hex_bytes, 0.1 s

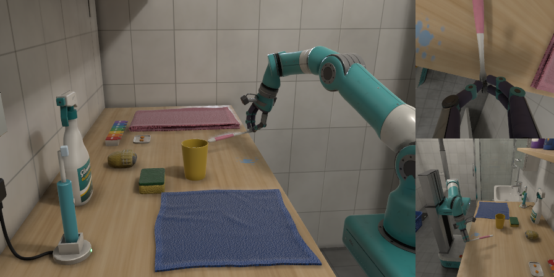R 153 369 1193, -28 93 22, -45 -33 83, 5, tips 0 -10 122, 10 9 123, -10 9 123. Camera 443, 0 32 95, 100 0 0

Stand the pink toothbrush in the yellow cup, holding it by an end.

8A28266FA7AE7A1737FFF800800800800800800800800800
